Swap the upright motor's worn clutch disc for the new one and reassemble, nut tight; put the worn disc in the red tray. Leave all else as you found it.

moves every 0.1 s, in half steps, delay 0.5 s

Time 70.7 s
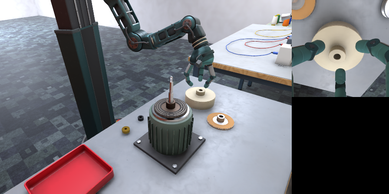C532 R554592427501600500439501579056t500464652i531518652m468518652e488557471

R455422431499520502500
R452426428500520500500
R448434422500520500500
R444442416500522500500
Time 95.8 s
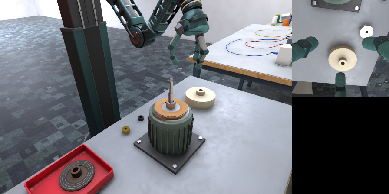C532 R537559401500600500458500591076t500453652i540523652m460523653e495546448

R544570570500480500500
R544568568500480500500
R541562563500482498500
R534552552500484498500
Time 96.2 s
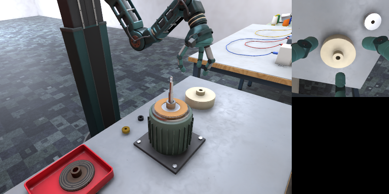C532 R547573416499600500446500584076t500453652i540523652m460523653e493552459

R524538537500488500500
R514522522
R505510509500498498500
R502502502
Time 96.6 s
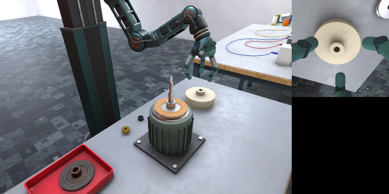C532 R556587430499600500434500575076t500453652i540523652m460523653e491556468

hold
hold
R500510500t500504500i497498500m504498500
R500522498t500505500i496498500
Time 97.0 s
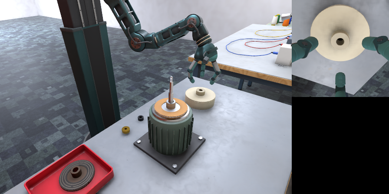C532 R560594437499600500429500570076t500453652i540523652m460523653e490557472

R498538500i496498500m504497500
R498548500t500505500i496498500m505497500
R498550500t500505500i496498500m505497500
R500546500i496498500m505497500
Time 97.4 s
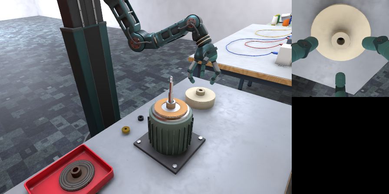C532 R561594437500600500429500570076t500453652i540523652m460523653e490558472

R500538500t500505500i496498500m505497500
R500528500t500505500i496498500m505497500
R500514500i496498500m505497500
Rt500504500i496498500m505497500
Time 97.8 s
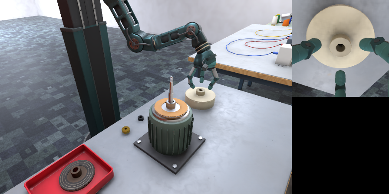C532 R561603437500600500429500570065t500459652i536521652m465520653e488558473

Rt500504500i496498500m505497500
R500500500t500504500i496498500m505497500
Rt500504500i496498500m505497500
Rt500504500i496498500m505497500
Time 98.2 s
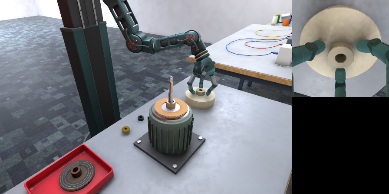C532 R561610437500600500429500570053t500465652i531518652m471517653e487559473

Rt500504500i496498500m500500499
Rt500502500i496498500m500500499
Rt500504499i495497498m508495497
Rt500510496i487492494m517490493
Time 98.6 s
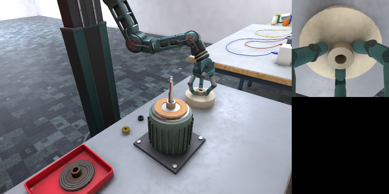C532 R561610437500600500429500570042t500470652i527515652m476514653e487559473

Rt500515493i481489490m523487489
R500498500
R500486500t500514494
R500470500m520488490
R500442498t500516494i479488490m523487488
R497416494500502500500t500518492i477487488m525485486
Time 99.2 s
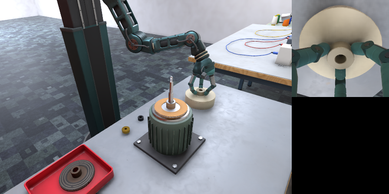C532 R561610437500600500429500570037t500473653i524514653m477513653e487559473

R492400485500504500500t500520491i474486486m528484484
R485396474500508500500
R478396463500510500500
R473398457500512500500
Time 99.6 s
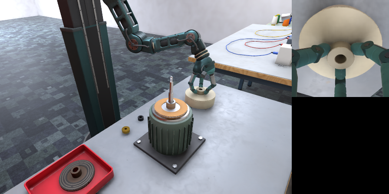C532 R560608437500600500429500570035t500474652i523513652m479512652e487559473

R469400454500514502500
R467398452500514502500
R469398452500514500500
R468402450500514500500
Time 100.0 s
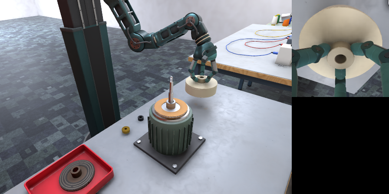C532 R559592435500600500430500572035t500474652i523513652m479512652e490557471

R466408446500516502500
R461416441500516502500
R457426435500518500500
R454438428500520500500
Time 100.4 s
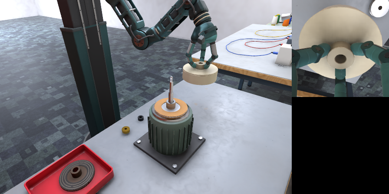C532 R554572426500600500437500578035t500474652i523513652m479512652e496552463

R450450426500522500500
R449462423500522502500
R449474421500520502500
R449484421500520500500
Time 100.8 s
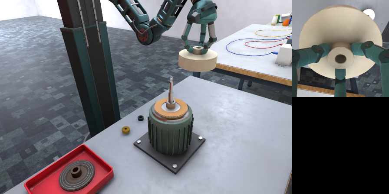C532 R546550414500600500447500585035t500474652i523513652m479512652e502544453

R449490421500520500500
R449494423498520500500
R450496426498520500500
R454498430498520500500
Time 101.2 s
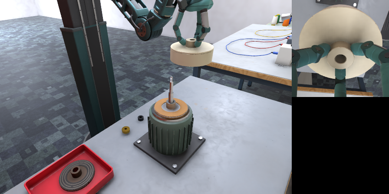C532 R537541400500600500459500591035t500474652i523513652m479512652e501536441

R464496447498516500500
R476496467500510500500
R490496485
hold
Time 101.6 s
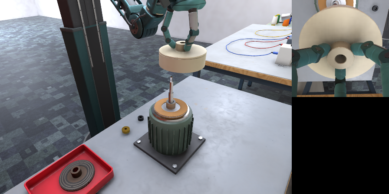C532 R526538384500600501472499596035t500474652i523513652m479512652e496532431

hold
hold
hold
hold
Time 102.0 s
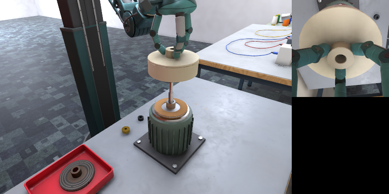C532 R517538370500600501485499599035t500474652i523513652m479512652e491529425

R500506502
R502520504498500500500
R502534504
R500542502
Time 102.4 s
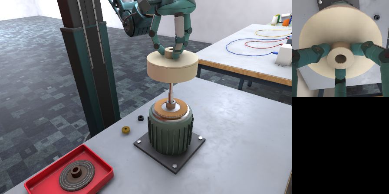C532 R517538370500600501486499599035t500474652i523513652m479512652e491529425

R500546500m527483484
R498548502m527483484
R500548502m526483484
R500548502
R500548500
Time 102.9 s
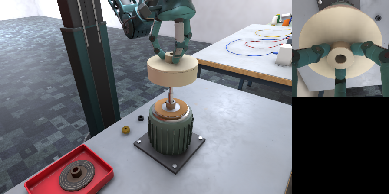C532 R517542370500600500486500599035t500474652i523513652m479512652e490532427

R500548500m526483484
R498548502m526483484
R500546502m526483484
R500542502m526483484
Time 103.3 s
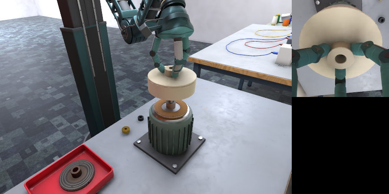C532 R517553370500600500486500599035t500474652i523513652m479512652e488537431

R500536502m526483484
R500526500m526483484
R500514500m526483484
Ri474486485m526483484
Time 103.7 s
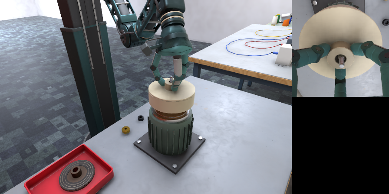C532 R517563370500600500486500599035t500474652i523513652m479512652e486542435

Ri474486485m526483484
R500502500i474486485m526483484
Ri474486485m526483484
R500504500t500516493i480489490m520487489
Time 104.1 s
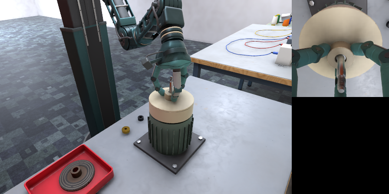C532 R517572370500600500486500599035t500474652i523513652m479512652e484545437

R500502500t500505498i493496497m507495497
R500500500500498502500t500499500i501500500m499500500
Rt500499500
R500498500500498500500t500498500i501501500m499501500
R500488502t500498500i501501500m499501500
R500472500500502500500t500494500i505503500m494503500
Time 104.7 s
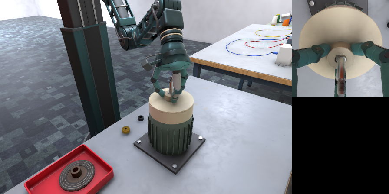C532 R517573370500600500486500599035t500474652i523513652m479512652e484545438

R500448500t500489500i509505500m489506499
R500428500t500491500i507504500
R500414500t500495500i505503500m494503500
R498414502
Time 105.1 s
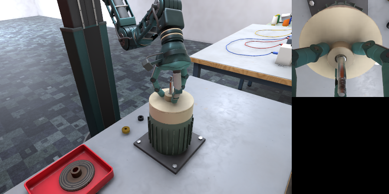C532 R517572370500600500484500599040t500471652i525514652m477514653e484545438

R491430511
R481450526502502500500
R462478548
R448502566500504500500
